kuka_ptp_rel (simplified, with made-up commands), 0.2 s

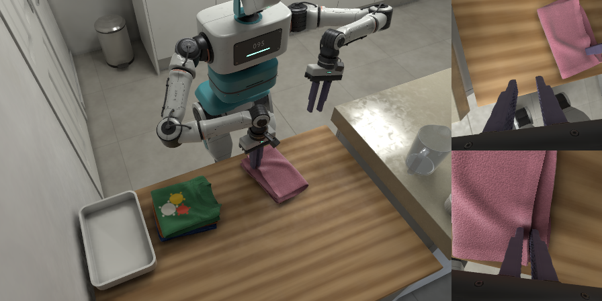R joints 65 38 -75 116 -110 98 71, 391 -144 830, 2 -2 -100, 4 -100 2, 12. L joints 99 53 -83 132 -86 80 72, 377 119 992, 22 -26 -94, -18 -96 22, 31. Torso joints 336. Base. Camera 1084 -624 1952, -56 28 -78, 48 88 -2

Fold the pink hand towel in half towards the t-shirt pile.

R: PTP_REL {A1 -0.10, A2 -0.34, A3 -0.14, A4 0.04, A5 -0.18, A6 0.02, A7 0.36}
R: GRIP(9.1)
L: GRIP(31.0)
